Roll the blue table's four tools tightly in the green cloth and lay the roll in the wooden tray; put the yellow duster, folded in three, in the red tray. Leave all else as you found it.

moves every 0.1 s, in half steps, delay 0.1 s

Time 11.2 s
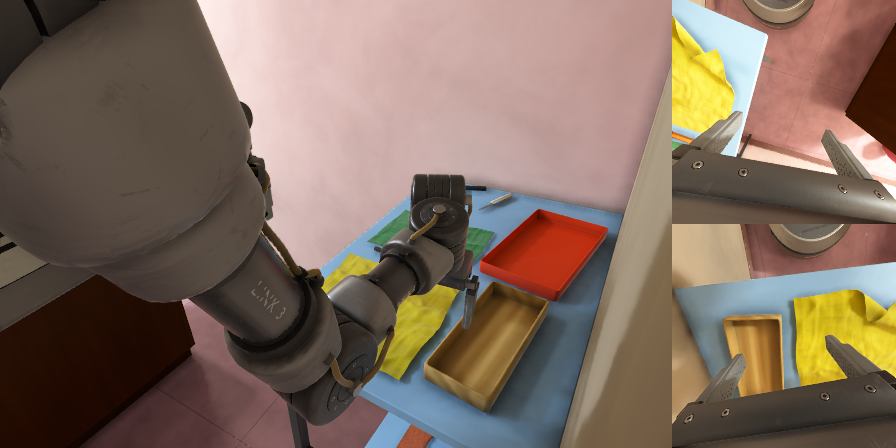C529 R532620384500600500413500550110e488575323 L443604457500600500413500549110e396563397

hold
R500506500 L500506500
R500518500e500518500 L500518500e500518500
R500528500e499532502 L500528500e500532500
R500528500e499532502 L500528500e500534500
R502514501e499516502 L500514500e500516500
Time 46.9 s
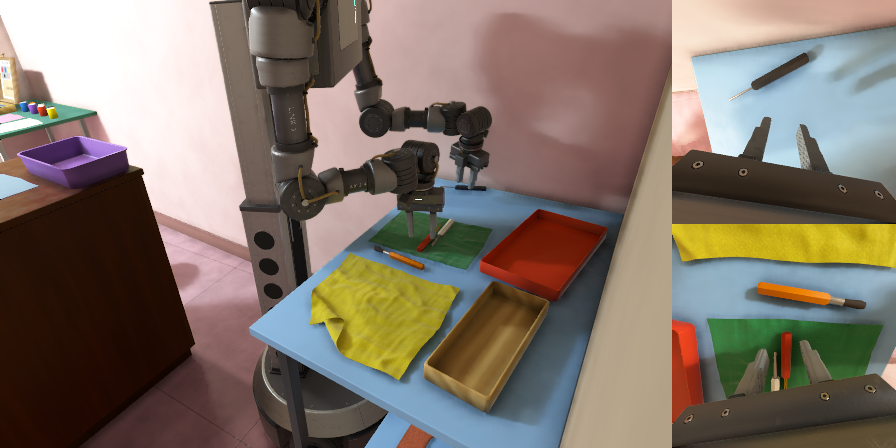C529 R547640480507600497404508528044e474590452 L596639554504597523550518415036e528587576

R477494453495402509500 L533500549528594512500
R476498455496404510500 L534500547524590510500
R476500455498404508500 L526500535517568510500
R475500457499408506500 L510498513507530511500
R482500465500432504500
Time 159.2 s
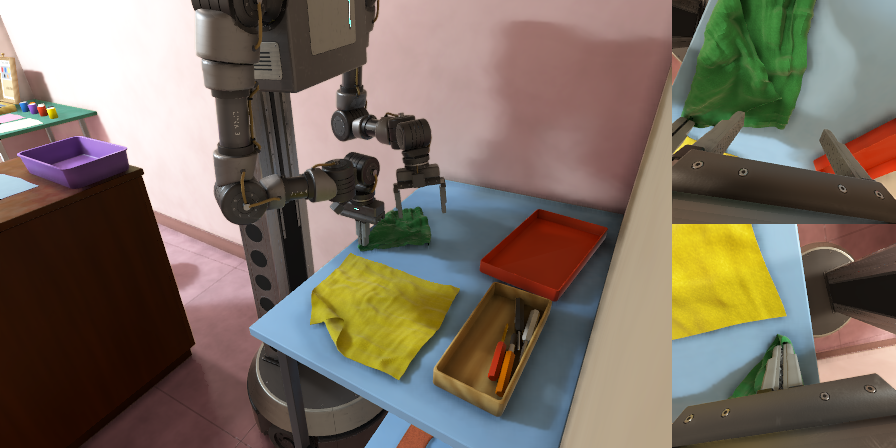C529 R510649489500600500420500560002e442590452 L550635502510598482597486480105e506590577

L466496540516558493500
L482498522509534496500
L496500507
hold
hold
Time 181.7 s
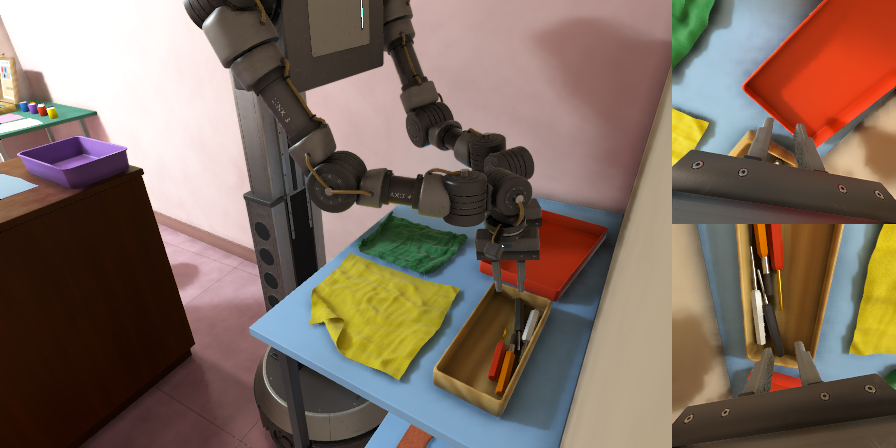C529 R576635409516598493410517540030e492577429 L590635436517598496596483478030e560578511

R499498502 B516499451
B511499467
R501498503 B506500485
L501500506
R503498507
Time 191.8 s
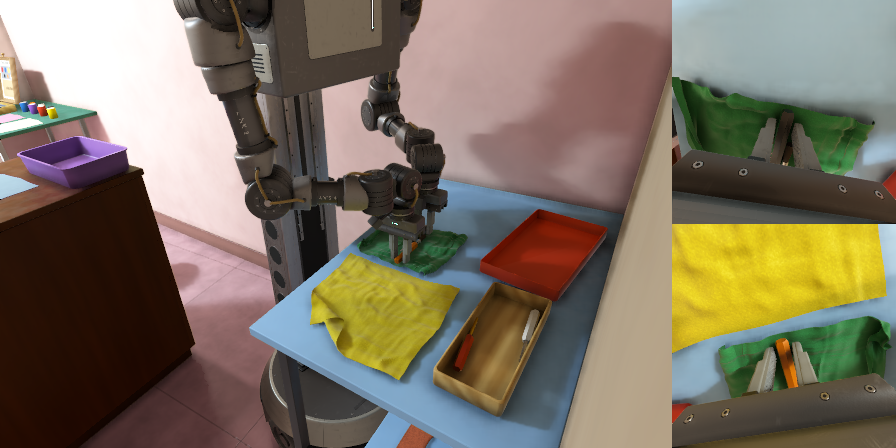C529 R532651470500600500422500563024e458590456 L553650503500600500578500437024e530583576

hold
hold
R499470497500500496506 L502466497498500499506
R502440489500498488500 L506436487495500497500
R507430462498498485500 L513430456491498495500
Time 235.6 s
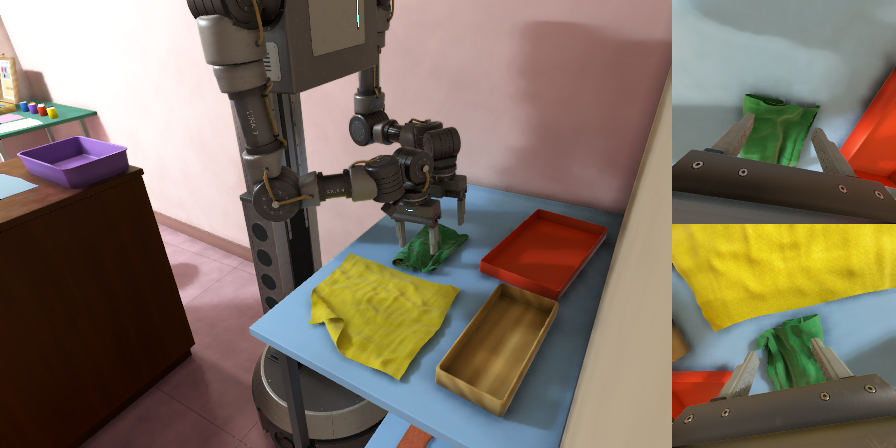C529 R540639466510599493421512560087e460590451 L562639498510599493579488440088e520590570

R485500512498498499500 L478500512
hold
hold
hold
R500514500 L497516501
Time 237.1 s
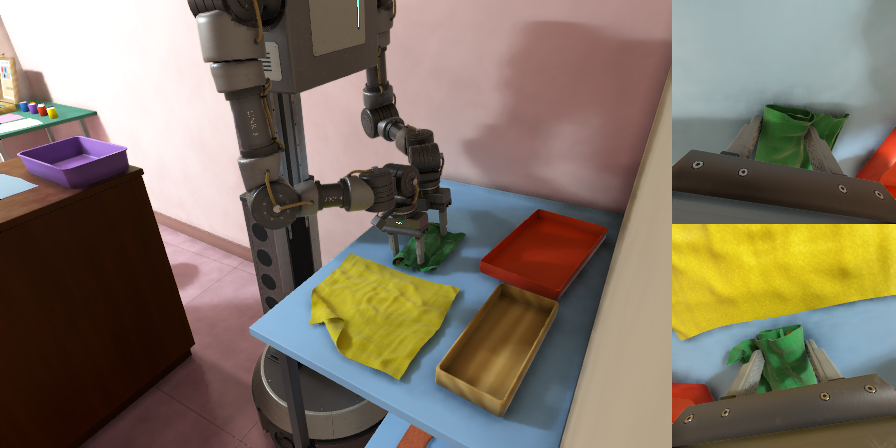C529 R537650468511599491421514559051e461590443 L558650501512599492579486441052e530589578

R500504500500500500490 L500504500500500500490
R502504501500500500490 L502502501500500500490
R500502500500500500490 L500500500500500500490
R500502500501500498490 L500502500500500500490
R500500500500500500490 L501502498500500500490
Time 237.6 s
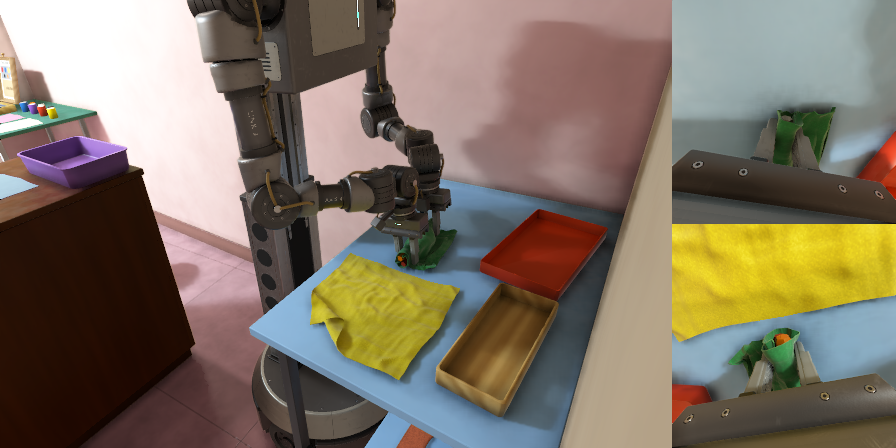C529 R537651468511599491421514559022e461590442 L558651501511599491579486441021e530589578

R499500502500500500490 L500500500500500500490
R499500502500500500490
R497502501502498501490
R497502501502498501490
R496502502500498500490
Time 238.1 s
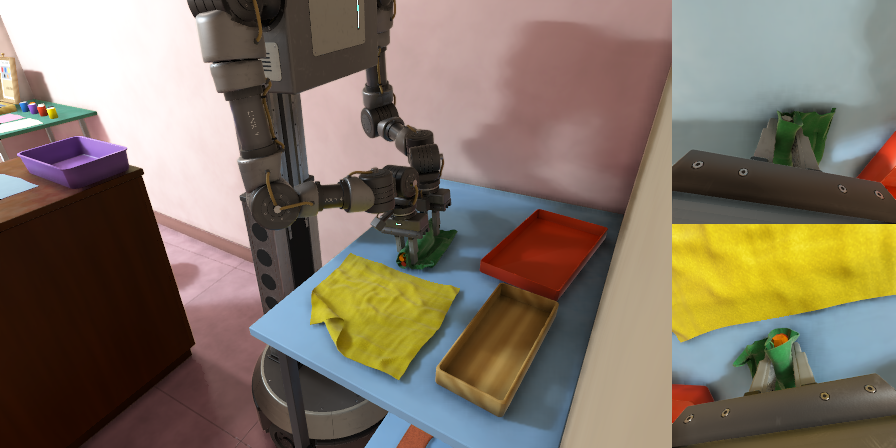C529 R537651468512599492421514560021e461590442 L558651501511599491579486440020e530589578

hold
hold
hold
hold
R499480502500498500500 L501480498499498497500
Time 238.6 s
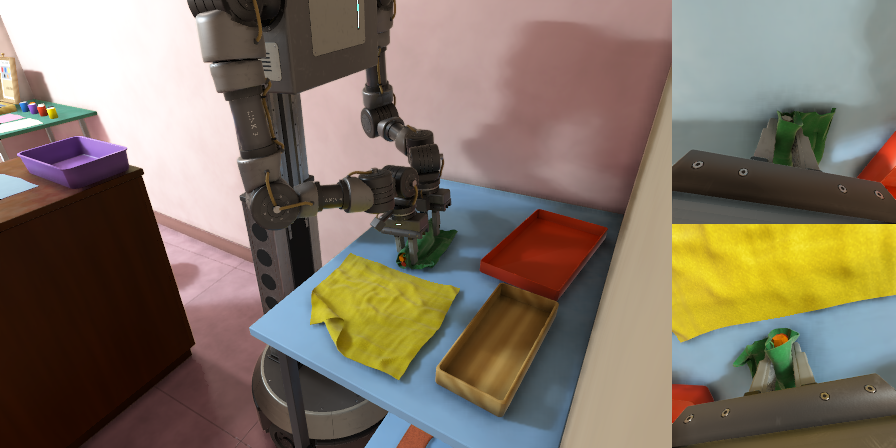C529 R537651468512599491421515560021e461590442 L558651501511599491579486440020e530589578

R500456500498498499500 L504456498498498496500
R507438497496498495500 L509438494496500495500
R512432491494498494500 L516432489496500495500
R525442482497498493500 L528442482497498493500
R533458480499498494500 L534458479497498493500
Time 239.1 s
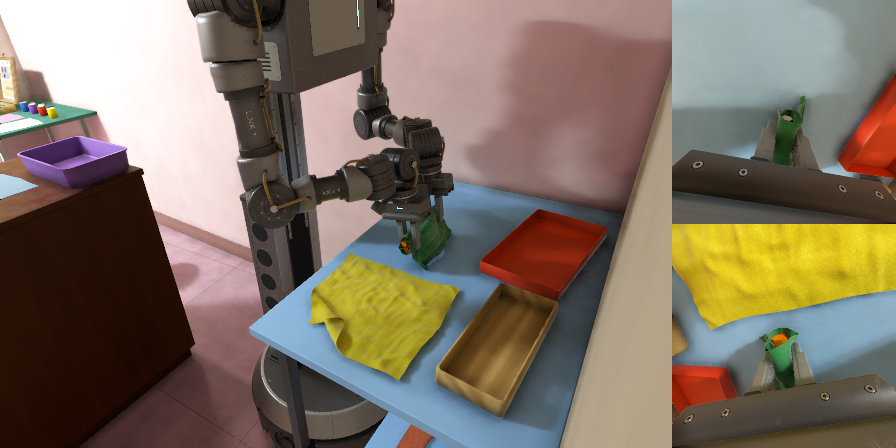C529 R539638466515598489421519559021e460590445 L560638499515598489578482440020e525590577

R525478487 L527476483
R510492495498500499500
hold
hold
hold
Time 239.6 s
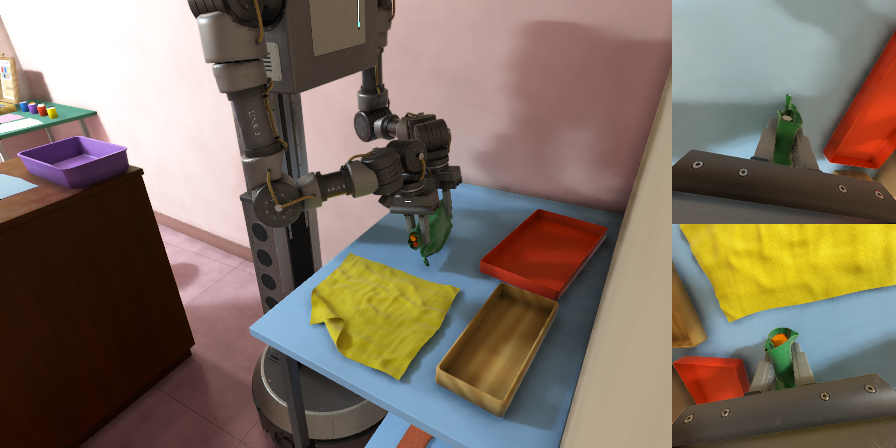C529 R543634464517598487422521559021e463590446 L564634497517598488578479441020e525590573

hold
L503500499
hold
hold
hold
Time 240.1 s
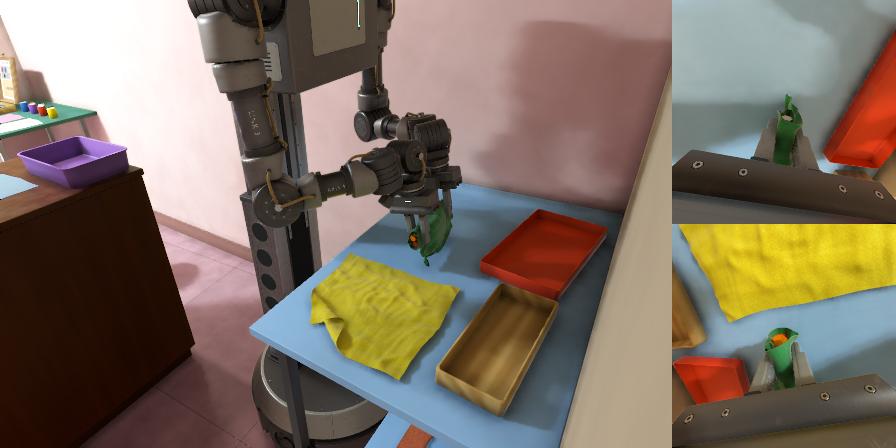C529 R543634464517598487422521559021e463590446 L564634497517598488578479441020e525590572

hold
hold
hold
hold
hold
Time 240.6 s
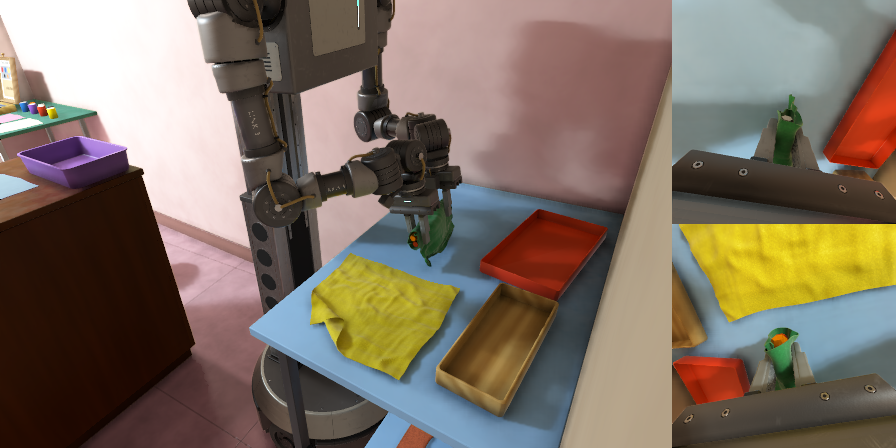C529 R543634464517598487422521559021e463590446 L565634497517598488578479441020e525590573

hold
hold
hold
hold
hold
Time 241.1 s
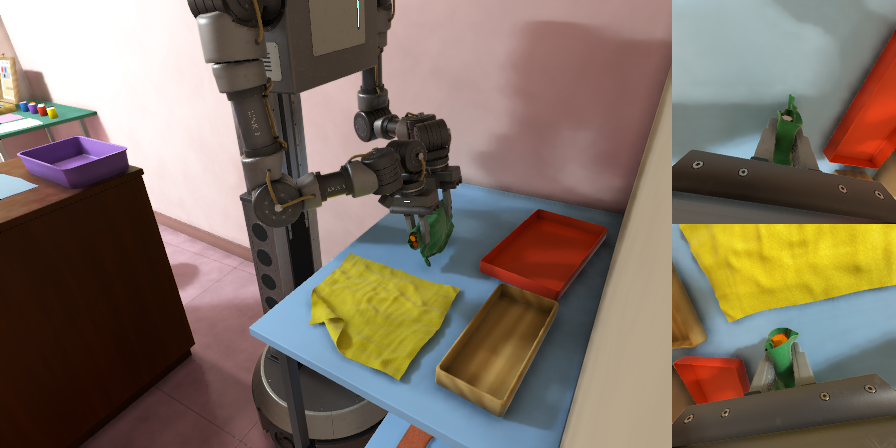C529 R543634464517598487422521559021e463590446 L564634497517598488578479441020e525590572

B500500499
B501500496
B502500493
B502500490
B502500488
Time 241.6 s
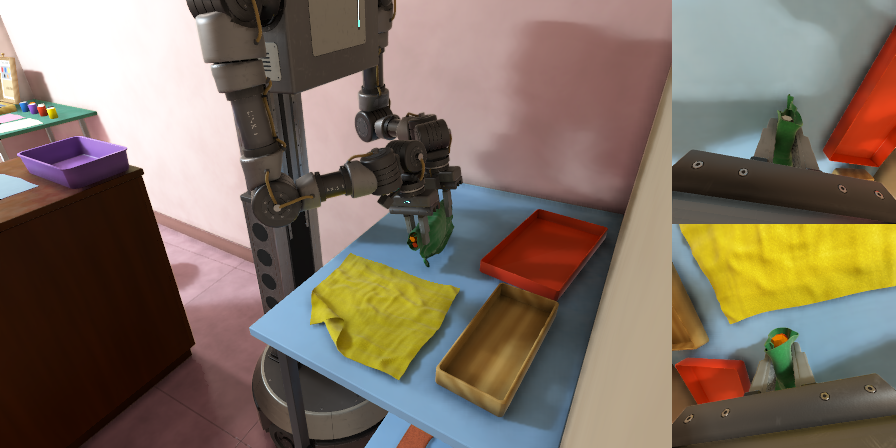C529 R543634463517598487423521560021e462590445 L565634495517598488577479440020e526590572

B503500487
B504500486
B504500484
B504500483
B504500483
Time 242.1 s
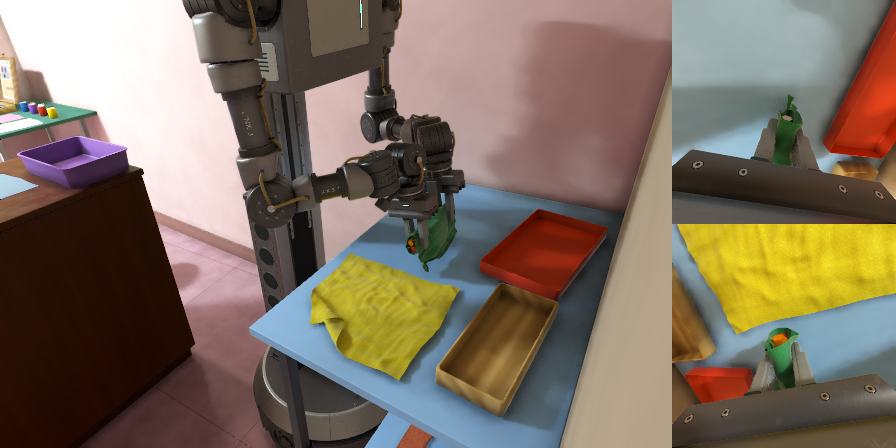C529 R541634457516598486426521564021e459590445 L565634489516598487573479435020e531590567

B504500483
B504500484
B503500484
B503500486
B503500488
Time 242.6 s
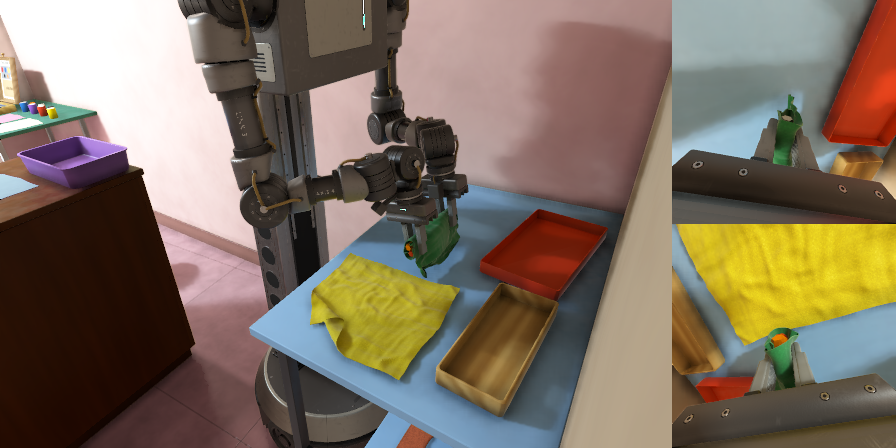C529 R539634452515598485430521569021e457590445 L564634482515598486569479431020e535590563

B503500491
B502500493
B501500495
B500500497
B502500491
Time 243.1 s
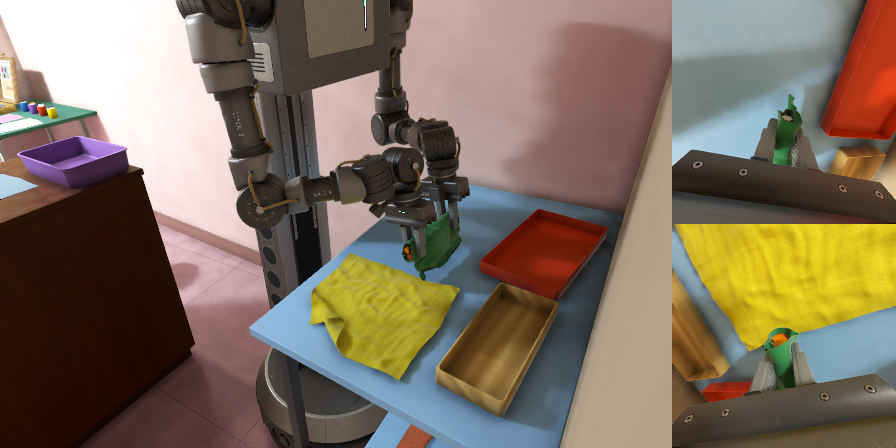C529 R538634450515598485432521570021e456590445 L564634480515598486568479429020e537590561

B506500475
B509500459
L501500494 B511499452
R498500496 B510500456
B507500473
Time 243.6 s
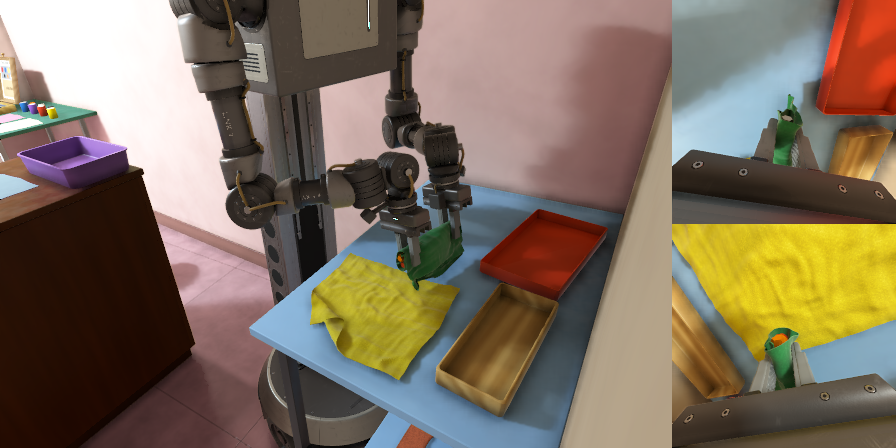C529 R533634440513598483441521578021e451590445 L562634466513598484559479422020e544590552

R497498505
R500498507 L500498507
R501498506
hold
hold
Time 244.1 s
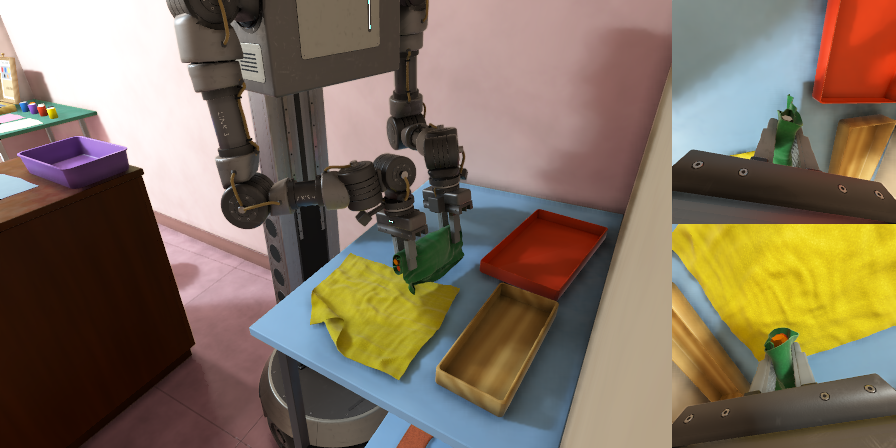C529 R531634439513598483443521580021e449590446 L562634464513598483556479420020e547590548

hold
L500500500500500500500
R500498500
R501496487500498500500 L500496488500498500500
R504494467500496500500 L499494471500494500500
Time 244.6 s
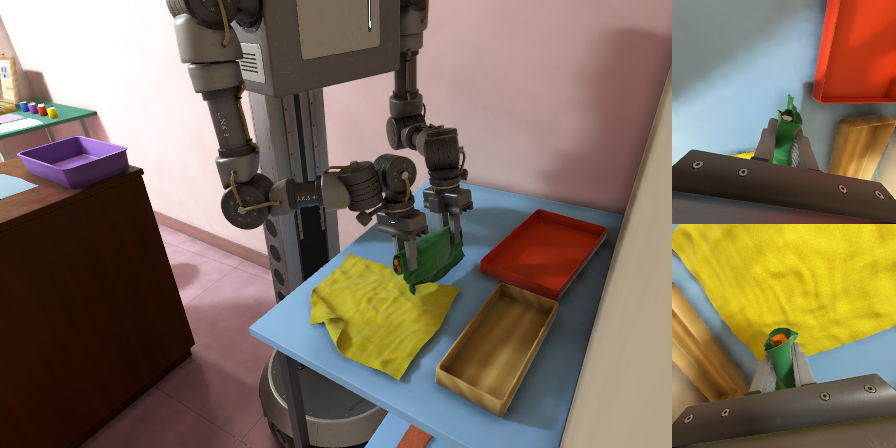C529 R531634438512598483443521579021e449590446 L562634463512598483556479420020e547590548

R509490444502492501500 L499490452502492501500
R511488429502490501500 L500488439502490501500
R513484419502488501500 L504484429502488501500
R518482410500486500500 L505484423501486503500
R523486406499486502500 L507486420501486503500
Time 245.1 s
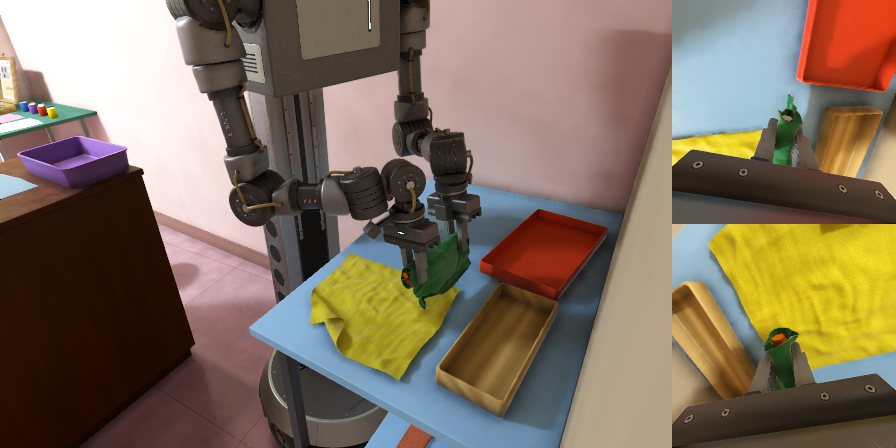C529 R534631421513598486436519575021e454590448 L562631448513598486563481425020e549591534

R528488405501486503500 L513488419502486501500
R534490406502486501500 L521490419502486501500
R539492409502486501500 L527492422501486503500
R539494418499490502500 L529496431499490502500
R535496432 L529496438
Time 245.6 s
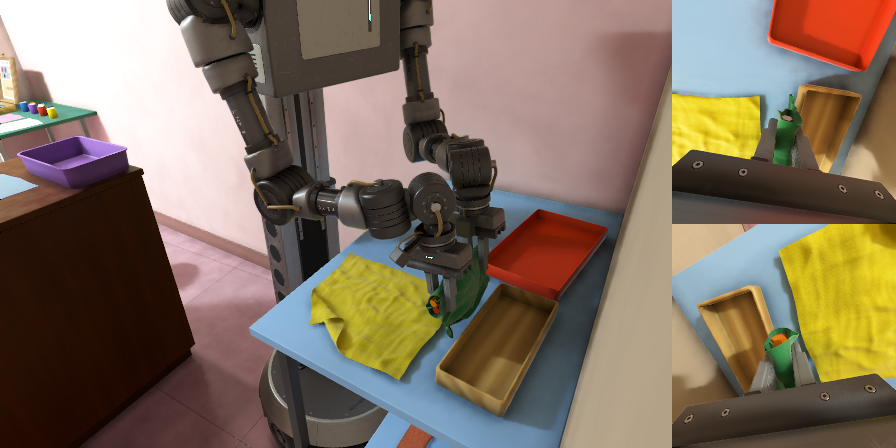C529 R544629395513599489427517566021e471584437 L568629426513599489573483433020e554585507

R528498447498498499500 L527498449498498499500
R522498460 L522498460
R513498475 L512498477
hold
hold
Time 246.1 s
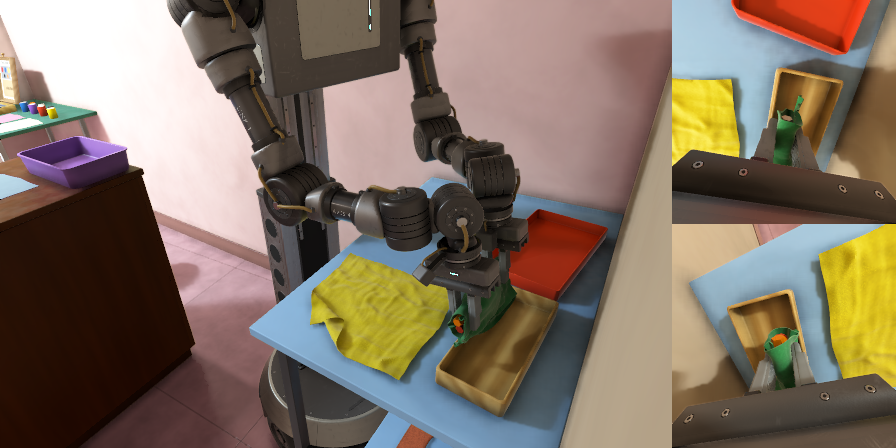C529 R549629386513598489427517566021e476580429 L572629417513599489573483434020e558581499

hold
hold
hold
hold
R498500499
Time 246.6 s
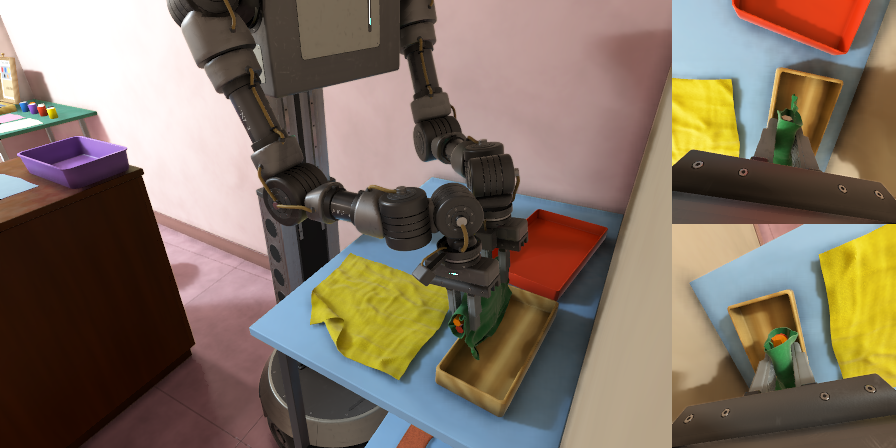C529 R549629386513598488427518566021e476580429 L572629417513598489573483434020e558581499

hold
hold
hold
hold
hold
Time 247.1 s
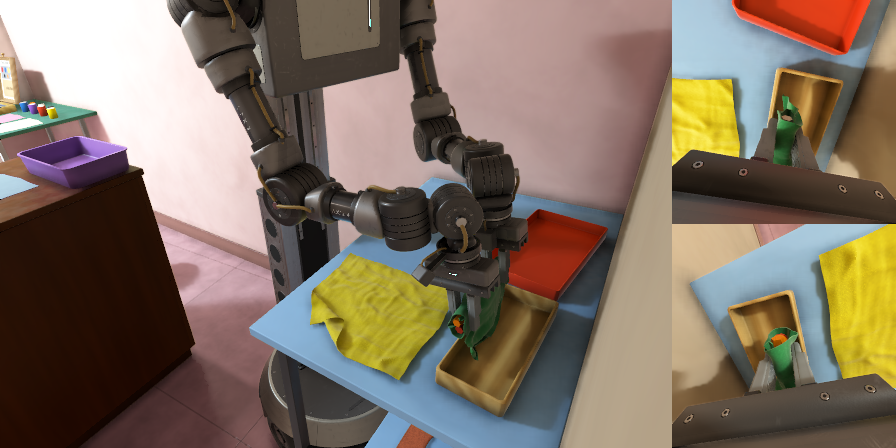C529 R548629386513598488427518566021e476580429 L572629417513598489573483434020e558581499

hold
hold
hold
hold
hold
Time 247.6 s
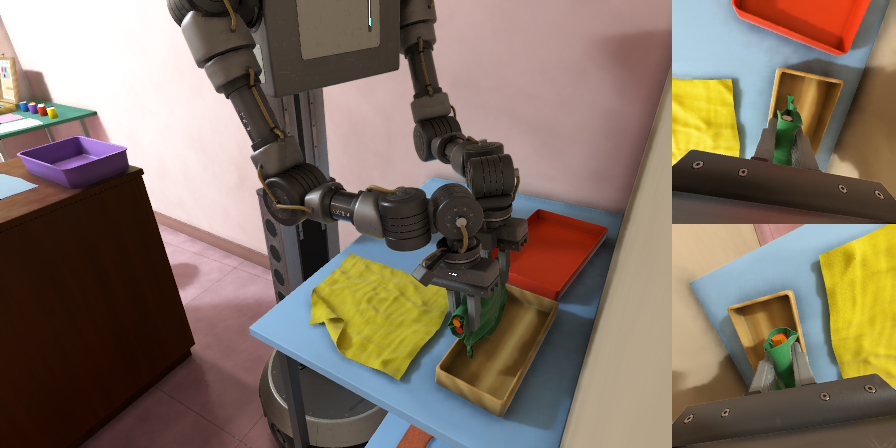C529 R548629386513598488427518566021e476580429 L572629417513598489573483434020e558581499

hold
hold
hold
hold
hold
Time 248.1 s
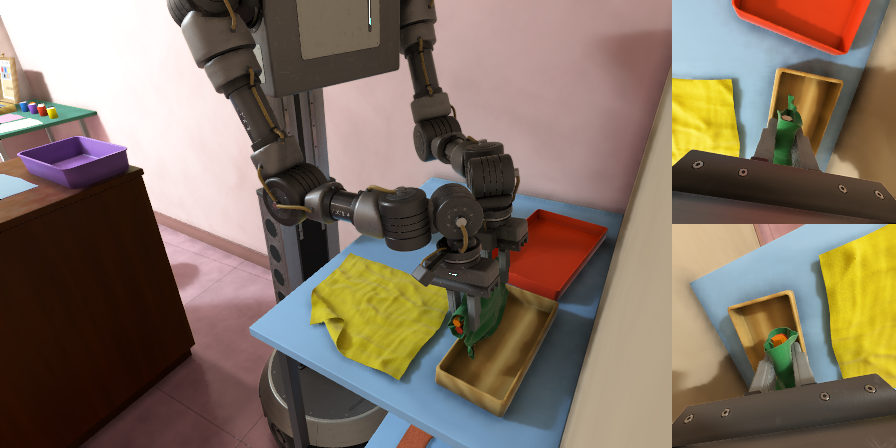C529 R548629386513598488427518566021e476580429 L572629417513598489573483434020e558581499

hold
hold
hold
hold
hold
